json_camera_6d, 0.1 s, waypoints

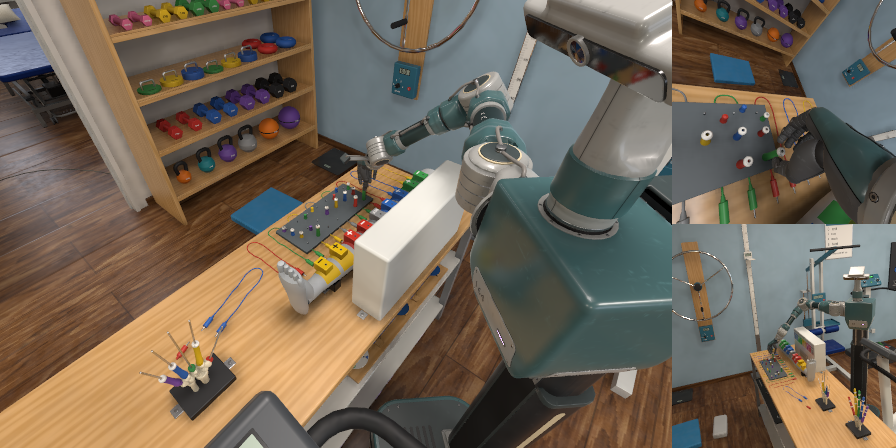R 100 -143 1225, 1 73 68, -16 -67 73, 22, tips 15 29 124, 21 66 125, 4 66 125, -13 65 121, -28 66 109. Base. Camera 1577, -1 -73 -68
{"arm": {"position": [0.100, -0.143, 1.225], "rotation": [-0.987, 0.111, -0.113, -0.159, -0.669, 0.726], "gripper": 0.022, "thumb": [0.015, 0.029, 0.124], "index": [0.021, 0.066, 0.125], "middle": [0.004, 0.066, 0.125], "ring": [-0.013, 0.065, 0.121], "little": [-0.028, 0.066, 0.109]}, "base": [0.000, 0.000, 0.000]}

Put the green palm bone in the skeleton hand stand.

{"arm": {"position": [0.100, -0.137, 1.230], "rotation": [-0.987, 0.111, -0.114, -0.159, -0.677, 0.719], "gripper": 0.017, "thumb": [0.015, 0.032, 0.124], "index": [0.021, 0.063, 0.125], "middle": [0.004, 0.063, 0.125], "ring": [-0.013, 0.060, 0.121], "little": [-0.028, 0.062, 0.109]}, "base": [0.000, 0.000, 0.000]}
